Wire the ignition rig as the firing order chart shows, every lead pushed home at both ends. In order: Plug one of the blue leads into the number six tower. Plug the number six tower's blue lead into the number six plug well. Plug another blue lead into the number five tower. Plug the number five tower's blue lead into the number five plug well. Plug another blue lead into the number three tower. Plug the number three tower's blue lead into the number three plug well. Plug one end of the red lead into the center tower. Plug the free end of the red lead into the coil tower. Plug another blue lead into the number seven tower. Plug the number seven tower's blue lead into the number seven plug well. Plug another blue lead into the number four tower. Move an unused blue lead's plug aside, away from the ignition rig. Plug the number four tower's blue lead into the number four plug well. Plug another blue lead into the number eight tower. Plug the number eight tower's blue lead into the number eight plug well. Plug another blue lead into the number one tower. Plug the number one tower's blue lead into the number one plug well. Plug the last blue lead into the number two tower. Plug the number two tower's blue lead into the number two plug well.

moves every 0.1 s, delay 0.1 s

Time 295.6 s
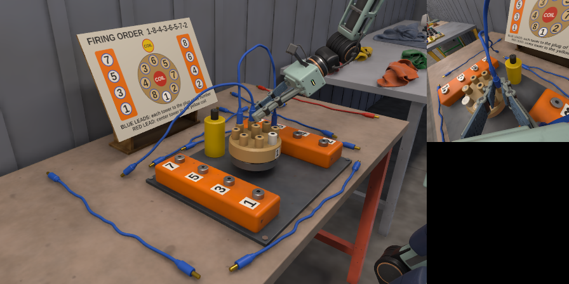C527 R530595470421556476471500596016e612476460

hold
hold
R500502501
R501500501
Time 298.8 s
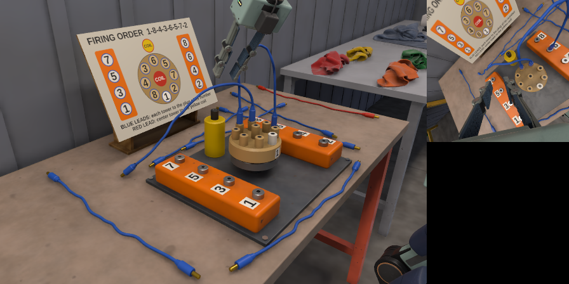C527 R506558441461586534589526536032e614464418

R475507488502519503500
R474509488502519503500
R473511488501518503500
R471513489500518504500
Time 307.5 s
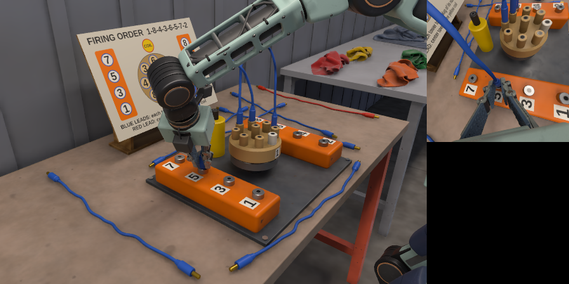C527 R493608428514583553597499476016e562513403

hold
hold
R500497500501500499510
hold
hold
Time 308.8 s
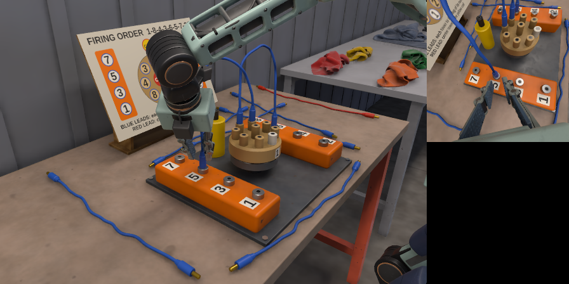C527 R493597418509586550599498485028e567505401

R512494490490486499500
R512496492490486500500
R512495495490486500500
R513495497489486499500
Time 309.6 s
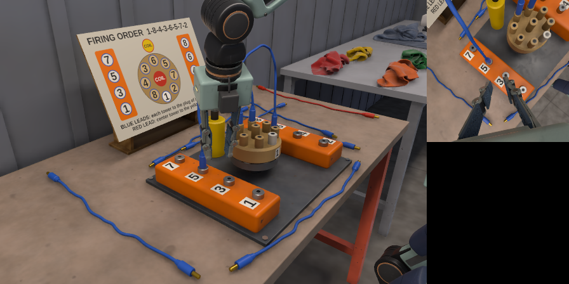C527 R505591412494598521595499531032e585481417

R515493497489489496500
R513495496491491497500
R510499497494495498500
R506502498496497498500
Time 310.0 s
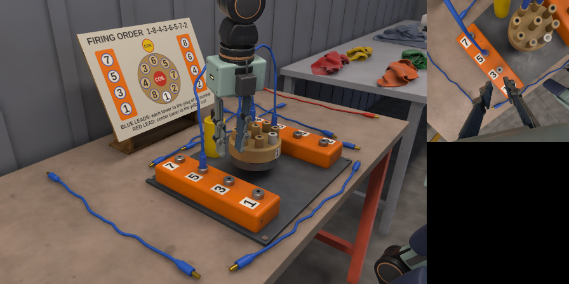C527 R510588411495600508590501544032e589478423

R502501500
R501500500
hold
hold
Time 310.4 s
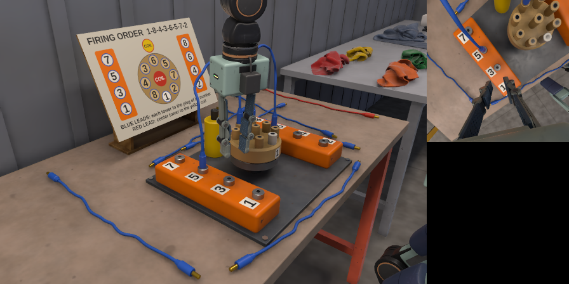C527 R512589411497600504588501547032e589477424

hold
hold
B499503500
B498507500
B496513499
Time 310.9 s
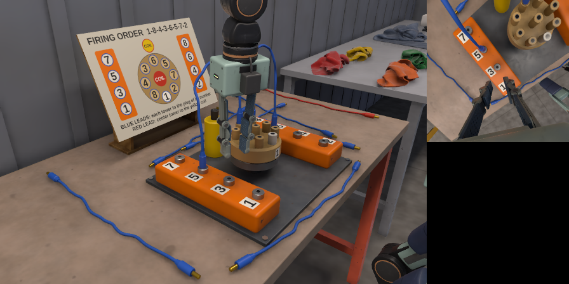C527 R512589410497600504589501547032e589477424

B495517499
B494521500
B493525500
B492530499
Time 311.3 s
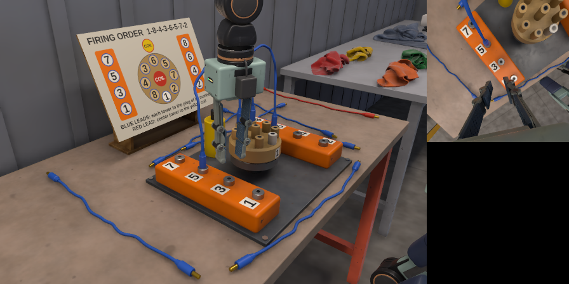C527 R509589404497600504589501546032e586477418

B491533499
B490534499
B490535499
B490536500
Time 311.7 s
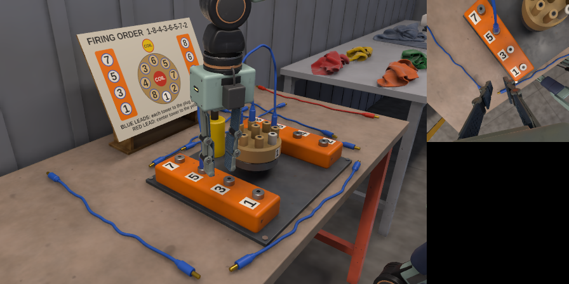C527 R502589389497600504589501546032e579477401

B490537500
B490536499
B490536499
B491533499
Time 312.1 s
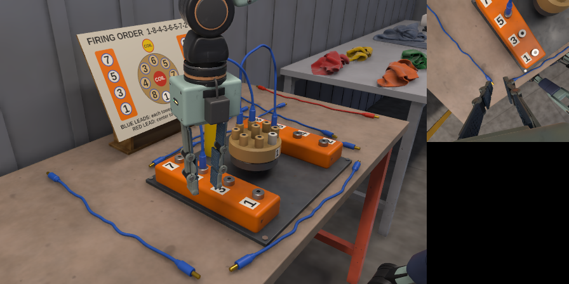C527 R495589374497600504589501546032e572477386

B491531499
B492527500
B493524500
B495520500
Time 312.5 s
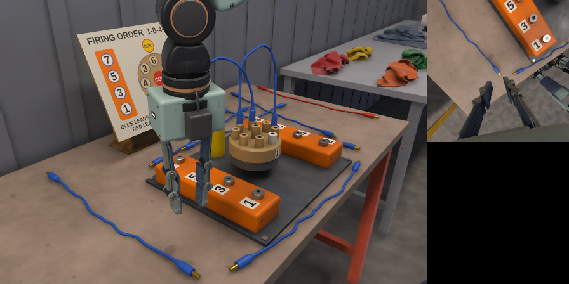C527 R491589363497600504589501546032e568477377

B496515499
R500500501 B497510499
B498505500
hold
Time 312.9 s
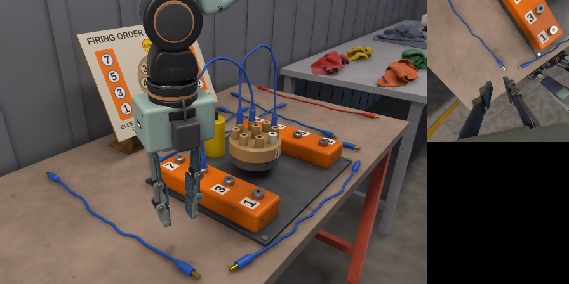C527 R487589357497600504589501546032e565477370

hold
R500500501
R501498504497498498500
R502497507494496496500
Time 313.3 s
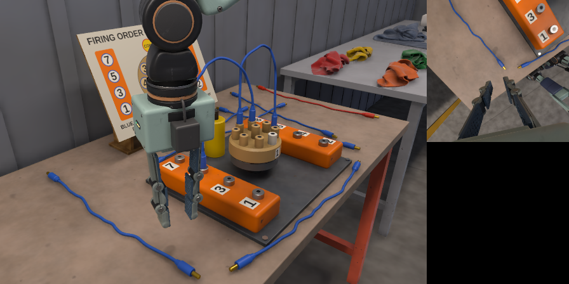C527 R488589357497600504589501546032e565478371

R502499510492495495500
R503503510489493493500
R502507510487492492500
R501513512487493491500
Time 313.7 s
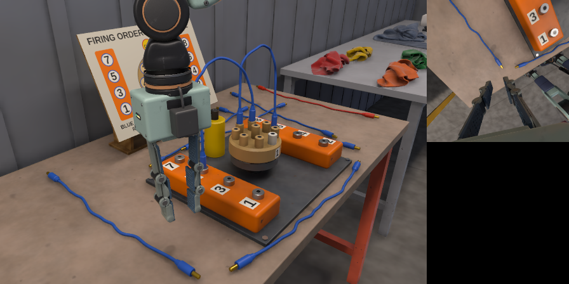C527 R488588360505600493585500553032e563480377

R498521511488493490500
R496528511488493490500
R494534511488493490500
R494537511487493490500
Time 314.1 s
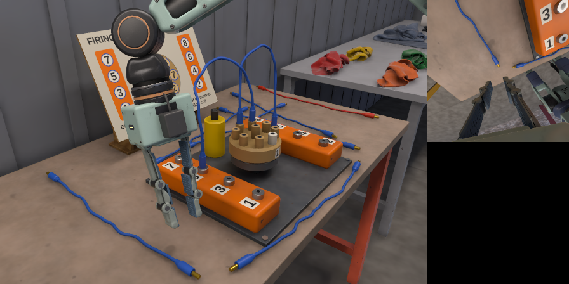C527 R487598366523594474577498563032e549500390

R496532508488493491500
R499525505489492491500
R502519502490492491500
R503518500491493492500
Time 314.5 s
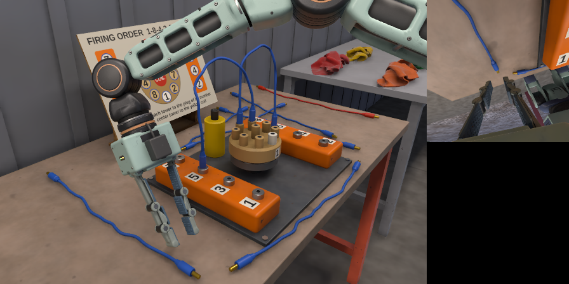C527 R486611369541583462569500572032e539524393

R502516498494495495500
R500515498497497498500
R500509499499499499500
hold
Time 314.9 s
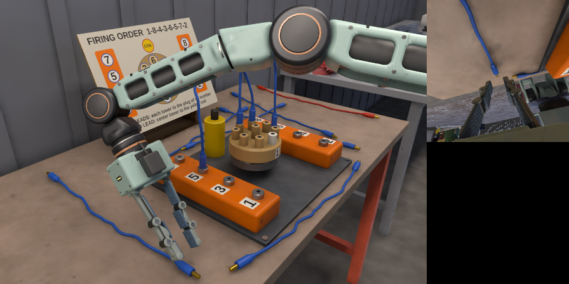C527 R487618369549577458564501577032e535536391

hold
hold
hold
R499506500
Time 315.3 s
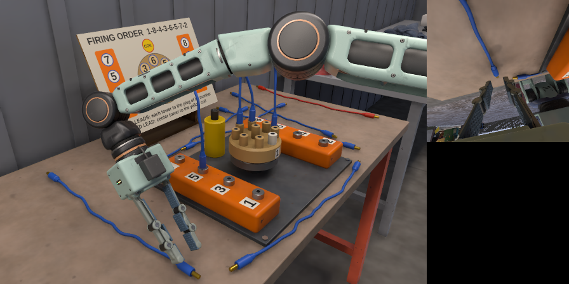C527 R487618369549577458564501576032e535536391

R499513500
R499516500
R500514500500499501500
R500513500
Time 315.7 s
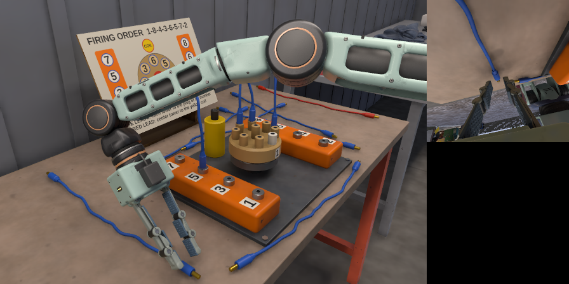C527 R486623369549577458564501577032e535540391

R500511500
R500507500
hold
hold
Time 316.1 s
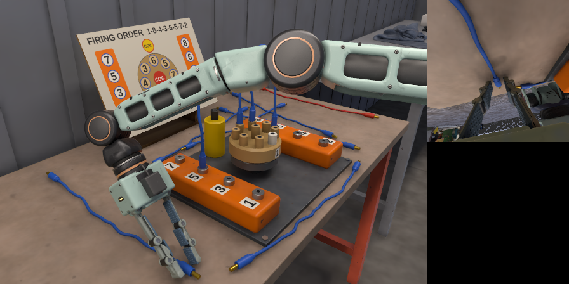C527 R486627369549577458564501577032e534542390

R500500500500500500468
hold
hold
hold
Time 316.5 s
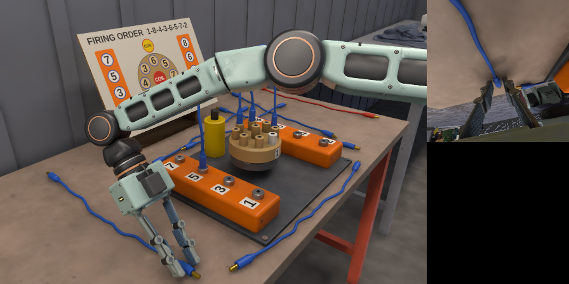C527 R486627369549577458564501577017e534542390

hold
hold
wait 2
R501489498501500501500
R503476495501499501500
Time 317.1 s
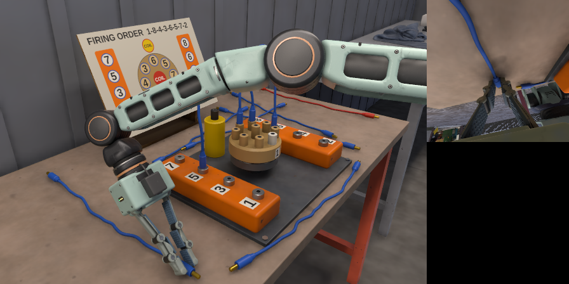C527 R486627369549577458564501577016e534542390

R508462494501498503500
R513456493501497504500
R517451493502496505500e523440507
R520451493502496506500
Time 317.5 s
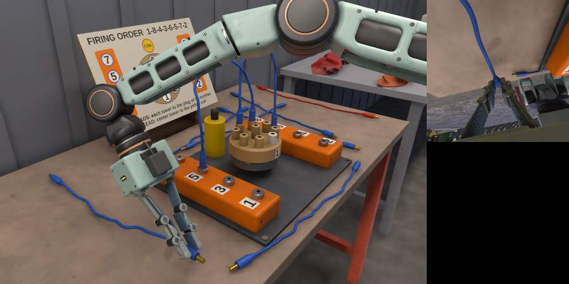C527 R491610366546580462561503579016e541517393

R521451494502495506500
R522451494501495506500
R522451494501495506500
R523452495501495506500
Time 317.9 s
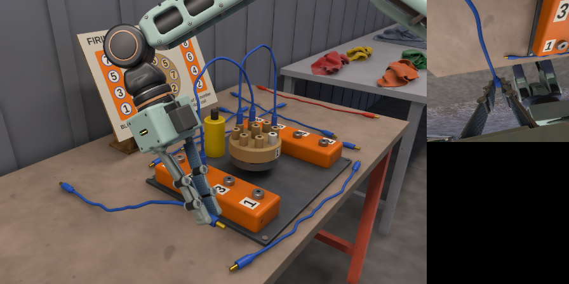C527 R500589363539586467555506583016e556493392

R524453497501494507500
R525453500502493508500
R525453504502492508500
R525455510502491509500
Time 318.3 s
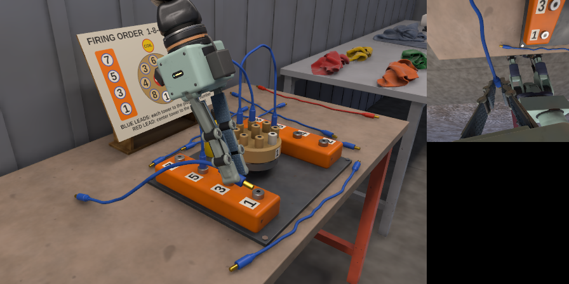C527 R510571362532591472547510588016e570478389

R525459518502490511500
R525462526502489512500
R524468534502488512500
R521475540502488512500
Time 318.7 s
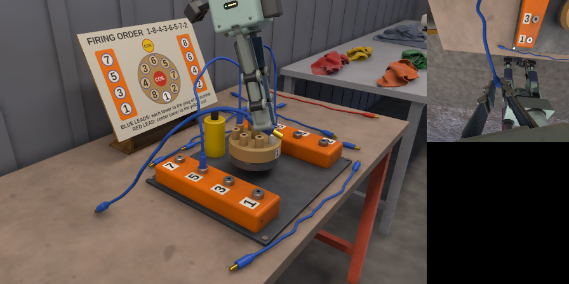C527 R522551372517596480529514595016e597463378

R518483546502488512500
R515490550502488513500
R512496551502488513500
R511500552502489513500
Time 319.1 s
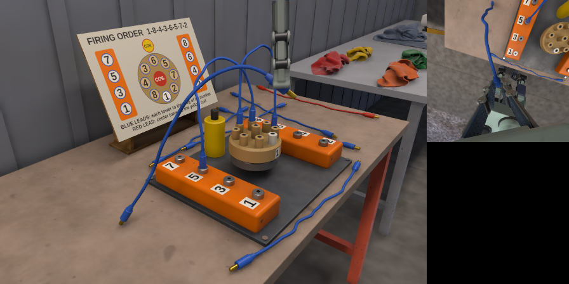C527 R529544392501599484509515598016e609459370

R510504553502491513500
R508506553502493515500
R506511552502494516500
R504515549503497517500
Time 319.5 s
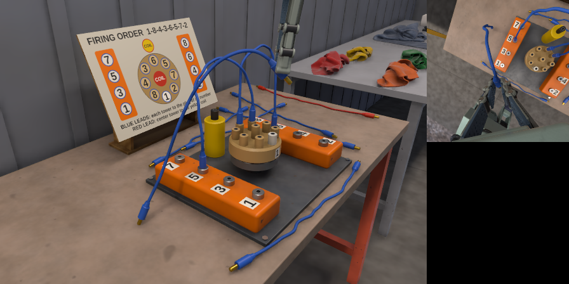C527 R533546412485598485495514599016e611459371

R502520545503500518500
R499523540503503519500
R496526533503505518500
R494529528503507517500
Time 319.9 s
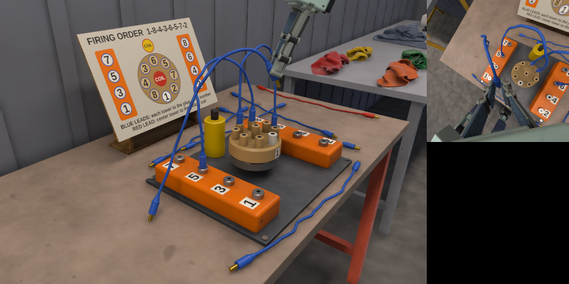C527 R533555434457590489491509599016e613460378

R492530523503509516500
R490531521504511516500e505505522
R487534520504511515500
R484536521504511515500
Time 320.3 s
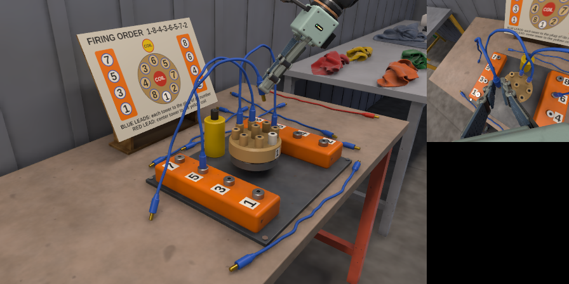C527 R529569445436577500504503600016e614463389

R479537519504509512500
R478535517504507509500
R481527511502504506500
R485517505501502503500
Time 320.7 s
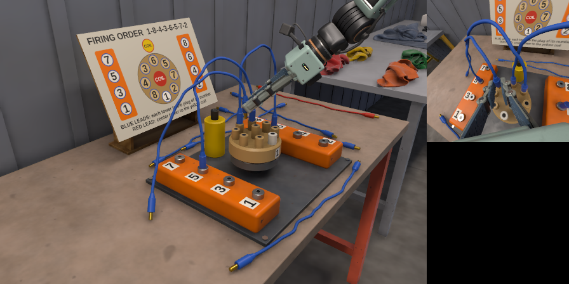C527 R522584453426566512515500599016e616472409

R490507501
hold
hold
hold
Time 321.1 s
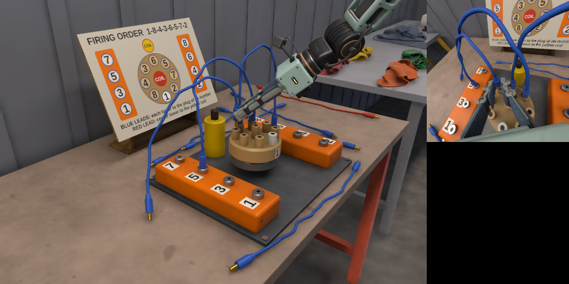C527 R518587454425565513516499599016e615474412

hold
hold
hold
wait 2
R499502500500500501500
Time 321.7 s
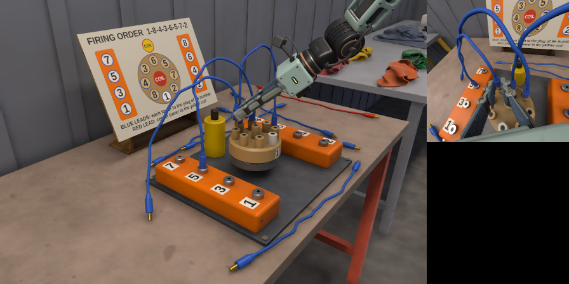C527 R518587454425565513516500599016e615474412

R499505500
R500506500500501501500
R500506500
R500506500
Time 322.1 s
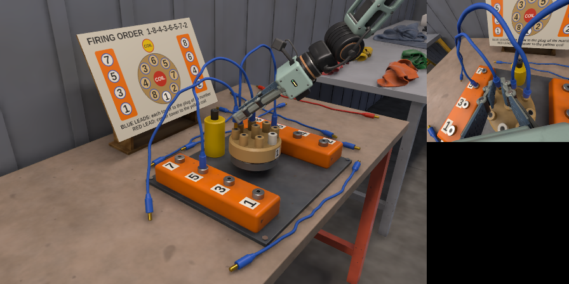C527 R518589454424564513517500599016e614475414

R500505500
R500504500
hold
hold
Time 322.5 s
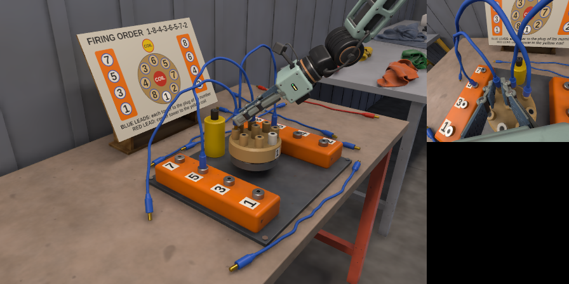C527 R518591454424563514517500599016e614476415

hold
R500506499
R500511499
R499514499500500498500
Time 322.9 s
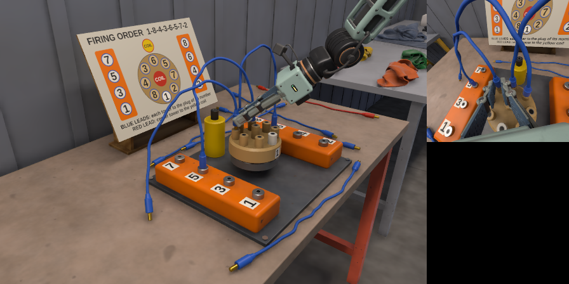C527 R518592454424563514517499599016e613477416

R499513499
R500517499499500497500
R500518499498500496500
R500516499498500496500
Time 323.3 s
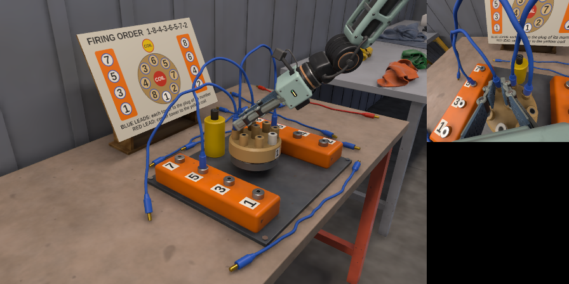C527 R518594454424563514517499599016e612478417

hold
R500511499498500497500
R500506499
R500501499499500498500
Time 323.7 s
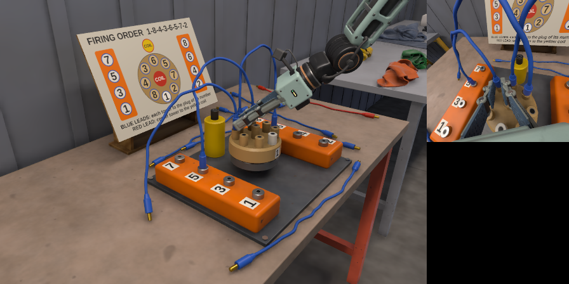C527 R518594454423563514517499599016e612478417

R500497499500500500500e504499499
R500496499
hold
hold
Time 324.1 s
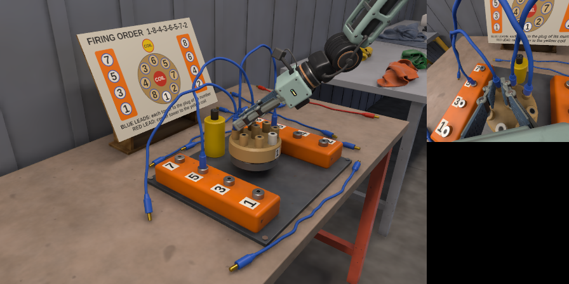C527 R518594454424564514517499599016e613477417

R500496500500500501510
hold
hold
hold
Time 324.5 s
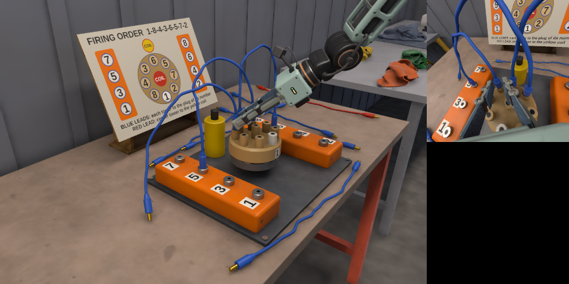C527 R518593454424563514517499599026e614477416

R505498497499500499500
R514491493499500498500
R519485486498501495500
R519484480496502490500
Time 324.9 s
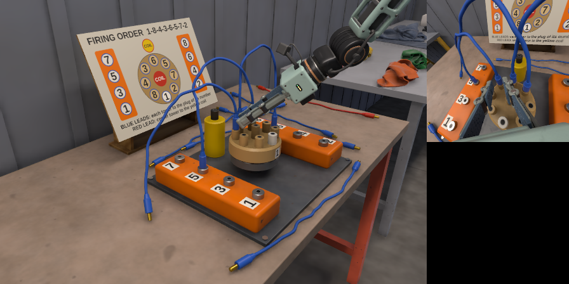C527 R523589451426566513518500598026e616472410

R514488477494503486506e488477454
R506492478492504485500e477482456
R498495478491505485500e473489464
R492498476490506485500
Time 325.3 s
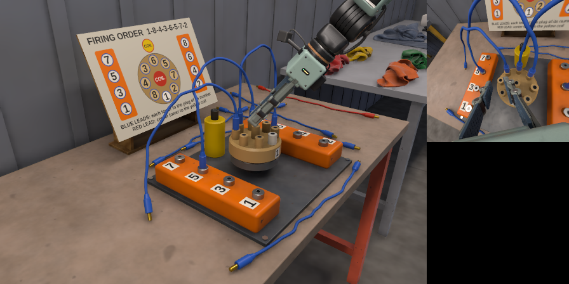C527 R526585441442581509524507597032e608464391

R487500472490507486500
R479503467489508487500
R471506463488510489500
R465510463489512492500
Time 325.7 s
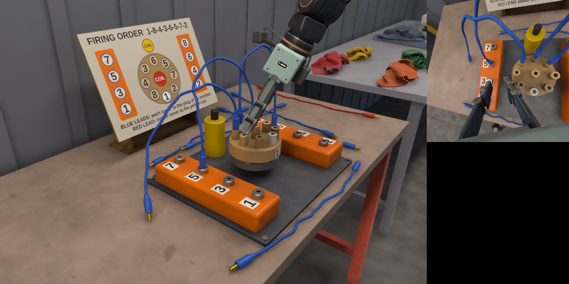C527 R517586427459591500537516592032e598464385

R460513466490513493500
R456516470492515493500
R454519476494516493500
R454520481495517494500
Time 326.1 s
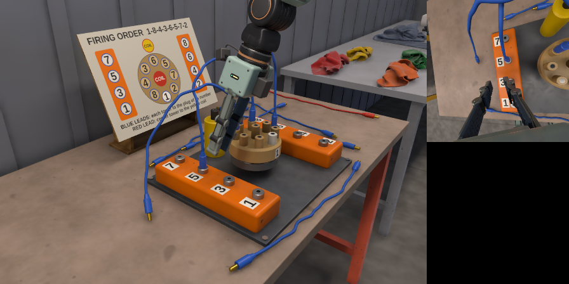C527 R501591415468595497555521581032e586468385

R453522486496518494500
R453524489496517493500
R452525491496517493500
R456527496497515495500
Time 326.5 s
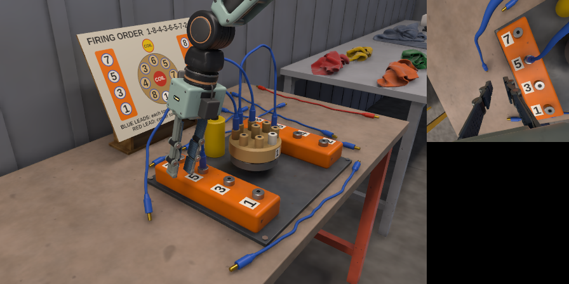C527 R481601408478597497575519563032e564480382

R461527498497513496500
R473523501498509498500
R484517503499504500500
R493508503
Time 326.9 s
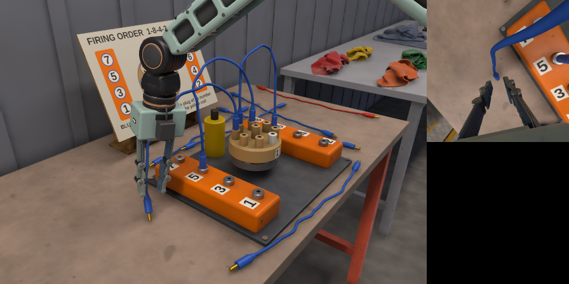C527 R466612408484599497586516549032e548497380

R498502502500501501500
hold
hold
R500506499
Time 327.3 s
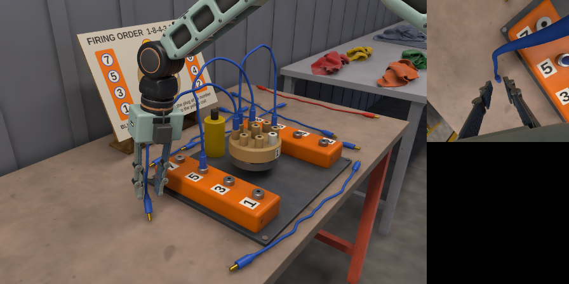C527 R465613408483599497586516548032e546500381

R499512499
R498515499500500499500
R498514499
R499514499
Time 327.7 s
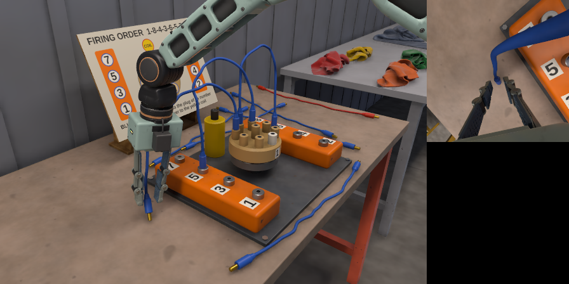C527 R465618408484599497586516548032e545502381

R499511499
hold
R500502500
R500500500
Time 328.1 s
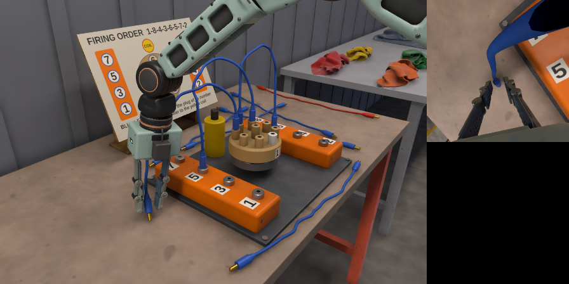C527 R465622407484599497586516548032e543505382

R500500500500500500468
hold
hold
hold
hold
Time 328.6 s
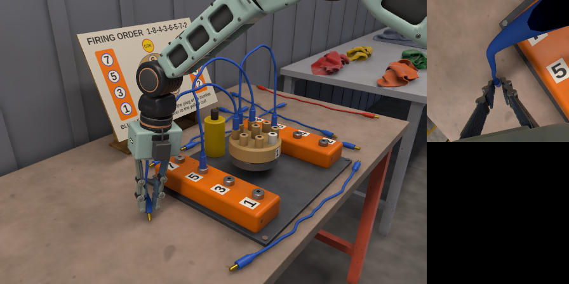C527 R465622407484599497586516548016e543505382

hold
hold
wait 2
R498489500500499500500
R497476500501497500500
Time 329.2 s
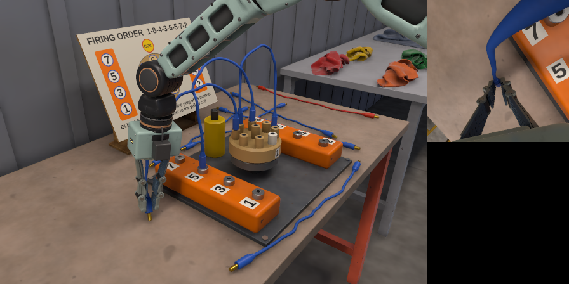C527 R465622407484599497586516548016e544504382

R502462500502493501500
R509455500503489502500
R516452501504486502500
R521454502504484502500
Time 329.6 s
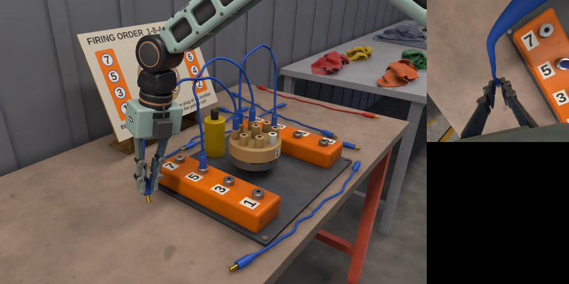C527 R466605408481598498579516559016e552491380

R524456503504483502500
R527457505505483503500
R528459507505484505500
R530460510505484506500
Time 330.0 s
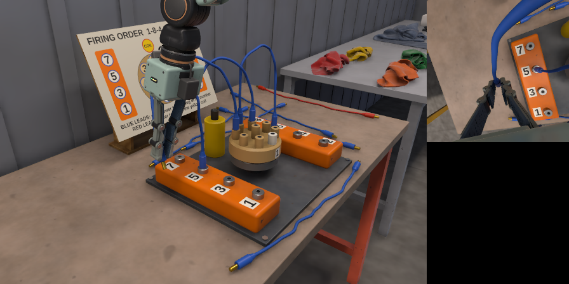C527 R477585409476597501561514578016e569476379

R532462512505484507500
R534464514505485508500
R535465515505486509500
R535468516505487510500
